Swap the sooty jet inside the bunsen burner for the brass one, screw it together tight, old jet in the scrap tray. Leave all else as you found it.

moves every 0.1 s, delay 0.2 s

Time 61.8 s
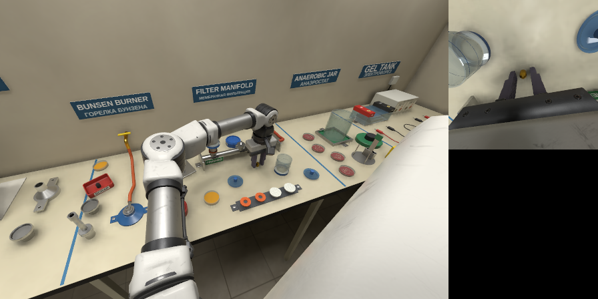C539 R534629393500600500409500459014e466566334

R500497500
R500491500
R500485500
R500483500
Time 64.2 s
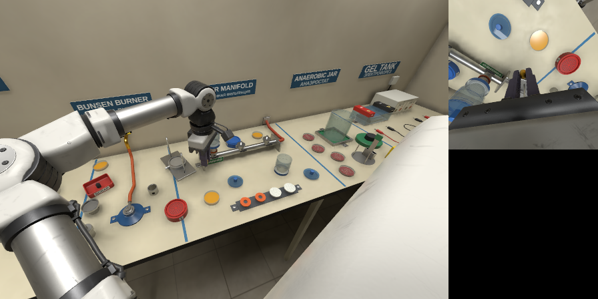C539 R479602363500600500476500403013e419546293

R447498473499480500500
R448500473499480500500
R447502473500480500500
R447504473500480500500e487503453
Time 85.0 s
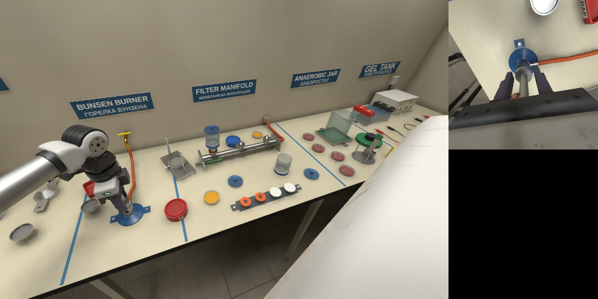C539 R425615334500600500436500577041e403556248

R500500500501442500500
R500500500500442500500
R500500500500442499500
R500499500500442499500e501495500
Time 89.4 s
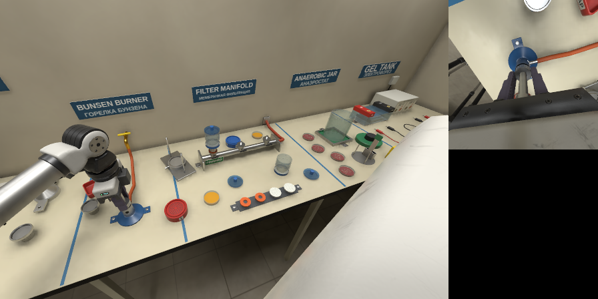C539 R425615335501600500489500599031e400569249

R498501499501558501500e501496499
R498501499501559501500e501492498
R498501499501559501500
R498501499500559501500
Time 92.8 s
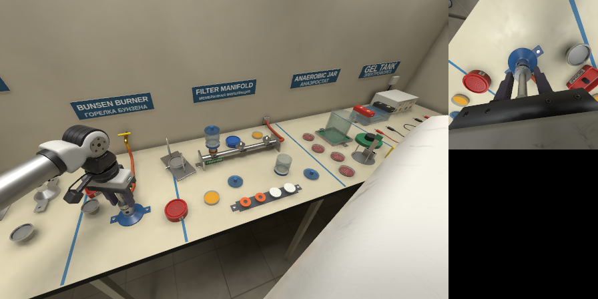C539 R425615334500600500401500490041e403554248

R500500500501441500500
R500500500500442500500e504488499
R500500500500442499500e500500500
R500500500500442499500
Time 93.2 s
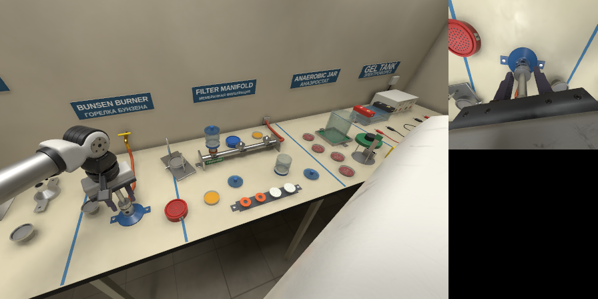C539 R425615334500600500439500421041e405548248

R500500500500441500500e499502500
R500500500500441500500e499503500
R500500500500441500500
R500500500500445500500
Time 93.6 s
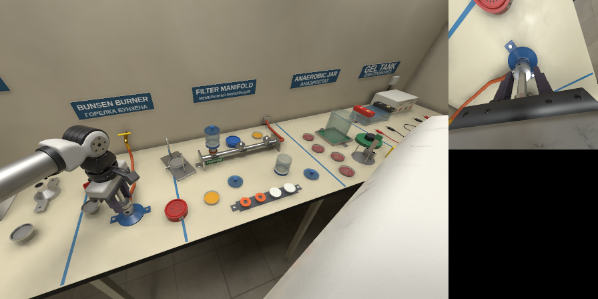C539 R425615334500600500514500401041e404549248

R500500500500464500500
R500500500500485500500
R499500500500497500500
R500500500500500500480
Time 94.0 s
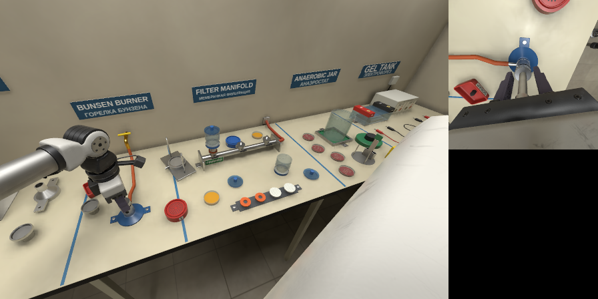C539 R425615334500600500562500422041e406545248

hold
hold
hold
hold
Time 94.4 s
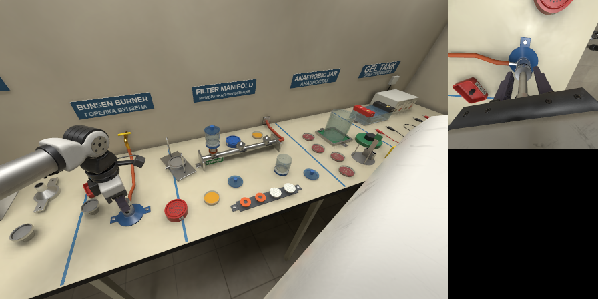C539 R425615334500600500562500422031e406545248

hold
R500500500500504500500
R500500500500522500500
R500500500500543500500e494517499
R500500500500556500500
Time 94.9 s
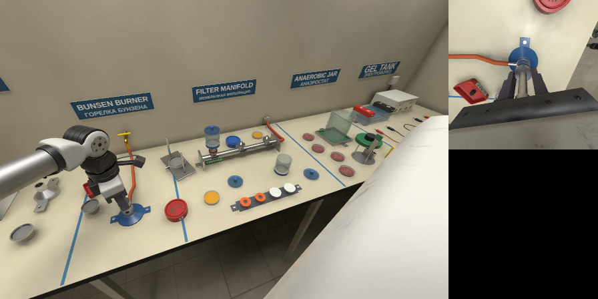C539 R425615334500600500554500416031e406546248

R500500500500558500500
R500500499500558500500
R500500499500558500500
R500500499500559501500
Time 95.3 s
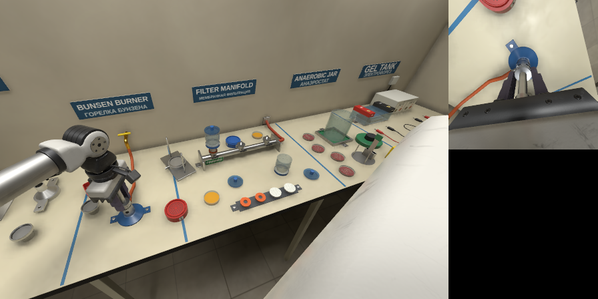C539 R425615335500600500479500402031e403553248

R500500499500559501500
R500500498500559501500e497516501
R500500498499559500500
R500500498499559501500
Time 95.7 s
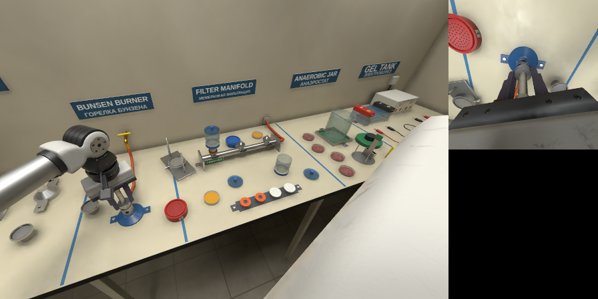C539 R425615335500600501415500448031e402559248

R499500498499559501500
R499500498499558501500
R499500498499558501500
R498500498499558501500
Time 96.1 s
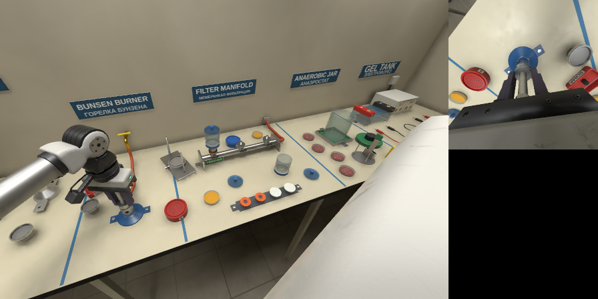C539 R425615335501600501403500525031e401564248

R498500498500559501500
R498500498500559501500
R498500498500559502500e499511502
R498500498500558502500
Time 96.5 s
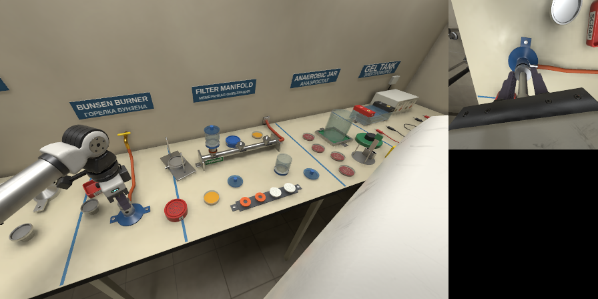C539 R426615335501600500451500587031e400567249

R497500499500558501500
R497500499500558501500
R497500499501559501500e501493498
R497500499501559501500
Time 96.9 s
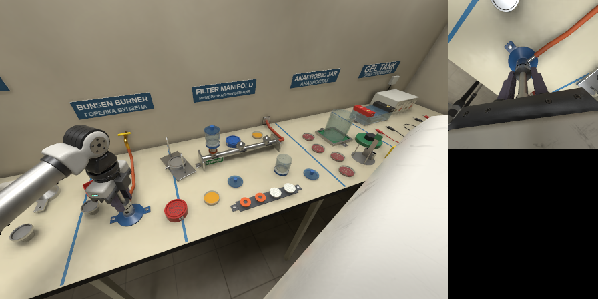C539 R425615335501600500529500596031e400571250

R498500500501558501500
R498500500500558501500
R498500500500555501500
R498500500500536501500
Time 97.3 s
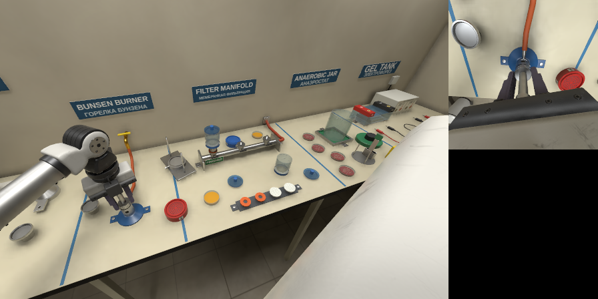C539 R425615334501600500589500545031e400571250

R498500500500515501500
hold
hold
R499500500501500501510
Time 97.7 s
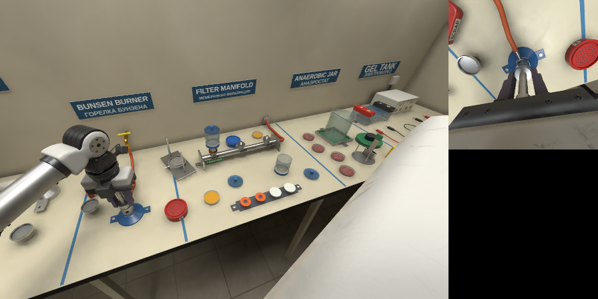C539 R425615334501600500599500514031e400572250

hold
hold
R499500500500499500500
R500500500500496500500
R500500500500477500500
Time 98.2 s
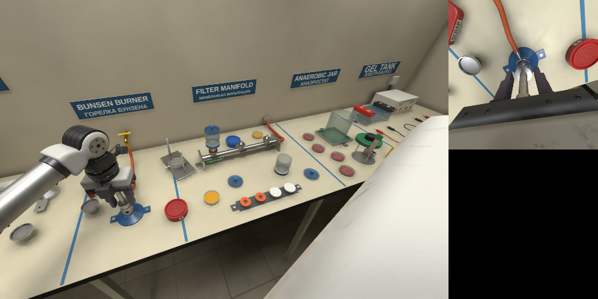C539 R425615334500600500599500514041e400572249

R500500500500457500500
R500500500500444500500
R500500500500442499500
R500500500500441499500
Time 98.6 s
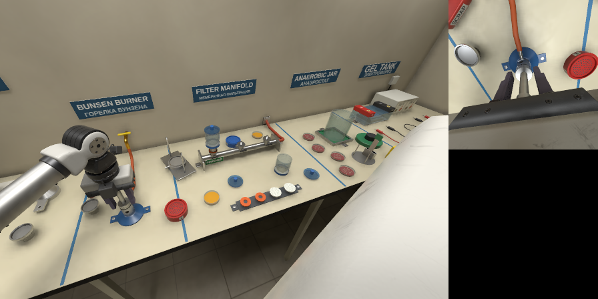C539 R425615334500600500586500550041e400569249

R500500500500441499500
R500500501500441500500
R500500500500442500500
R500500500500442500500
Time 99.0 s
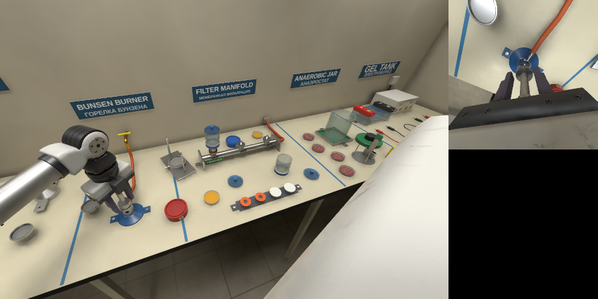C539 R425615334500600500523500597041e401566249

R500500500500442499500
R500500500500441500500
R500500500500441500500
R500500500500441500500
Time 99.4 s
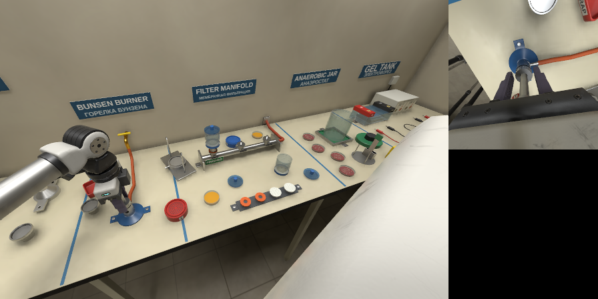C539 R425615334500600500438500579041e402561248

R500499500501442500500
R500500500501442500500
R500500500500442499500
R500500500500441499500
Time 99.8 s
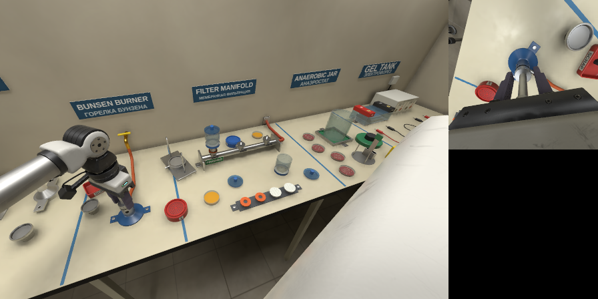C539 R425615334499600500402499520041e403555248

R500499500500441500500
R500500500500441500500
R500500500500441500500e503489500
R500500500500441500500e499502499
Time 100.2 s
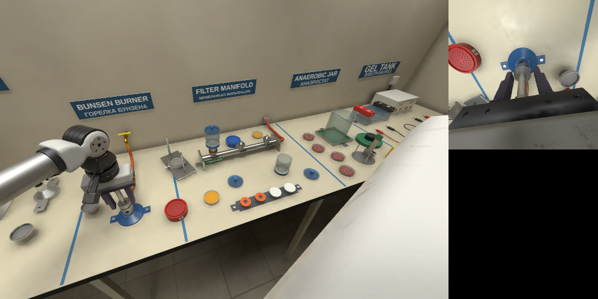C539 R425615334500600500418500443041e405549248

R500500500500442500500
R500500500501442500500e501497499
R500500500500441500500e499502499
R500500500500441499500
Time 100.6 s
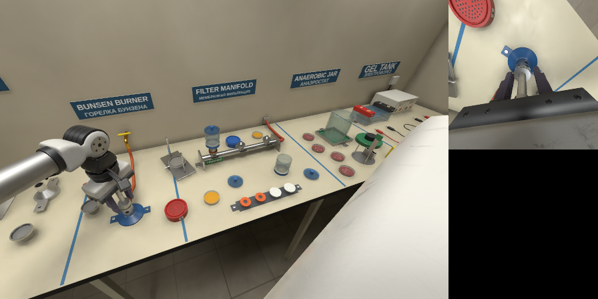C539 R425615334500600500494500400041e405548248

R500500500500445499500
R500499500500464500500
hold
R500501500500497500500
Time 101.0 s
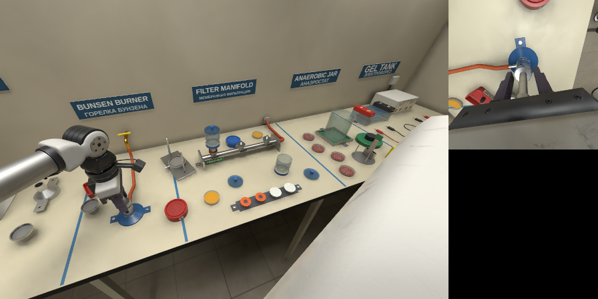C539 R425615334500600500560500420041e406546248

R499501500500500500480
R500500500
hold
hold
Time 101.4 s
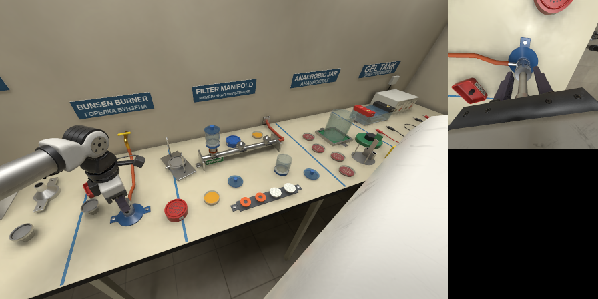C539 R425615334500600500562500422041e406546248

hold
hold
R500500500500504500500
R500500500500522500500e496510499
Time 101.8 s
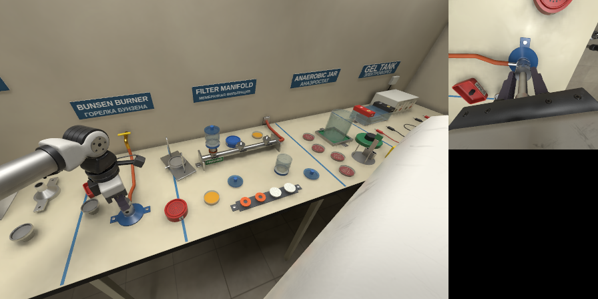C539 R425615334500600500562500421031e406546248

R500500500500543500500
R500500500500556500500
R500500500500558500500
R500500499500558501500
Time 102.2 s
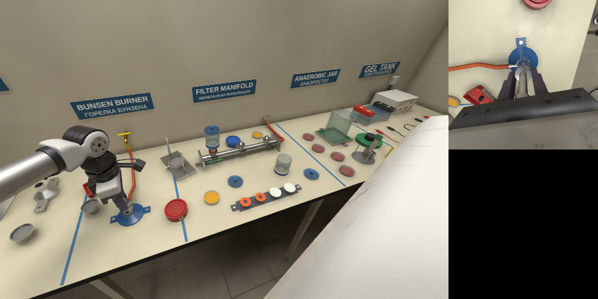C539 R425615334500600500528500404031e404550248

R500500499500558501500
R500500499500559501500e496517500
R500500498500559500500
R500500498499559500500
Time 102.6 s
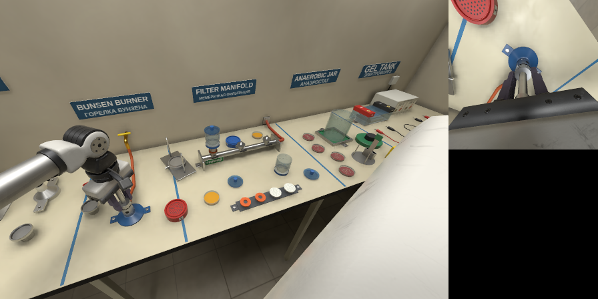C539 R425615335500600500451500413031e403556248

R500500498499559501500
R500500498499559501500
R499501498499559501500
R499501498499558501500
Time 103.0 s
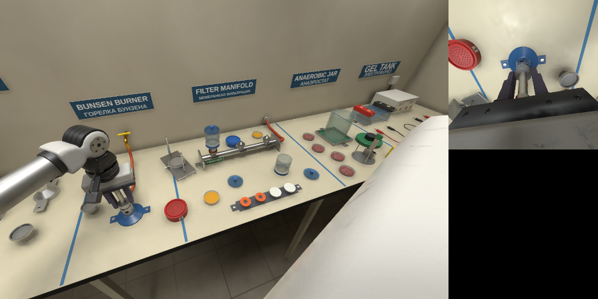C539 R425615335500600501403500476031e401561248

R499501498499558501500
R498501498499558501500e498512501
R498501498500559501500
R498501498500559501500
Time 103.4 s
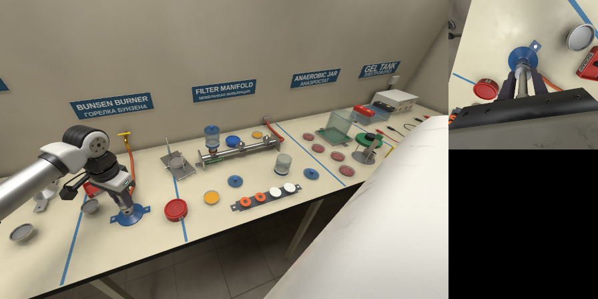C539 R425615335501600500415501553031e401566249

R498501498500559502500
R498501498500558502500
R497501499500558501500
R497501499500558501500
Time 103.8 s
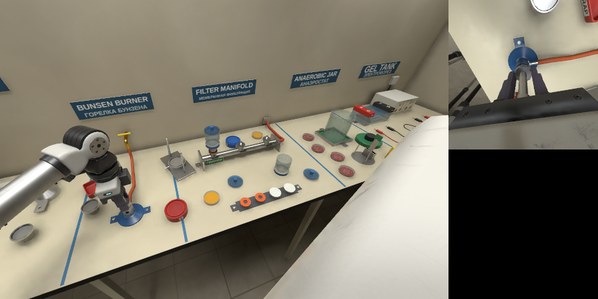C539 R426616335501600500480500598031e400570250

R497501499500559501500e500496497
R497501499501559501500
R498501500501558501500
R498501500500558501500
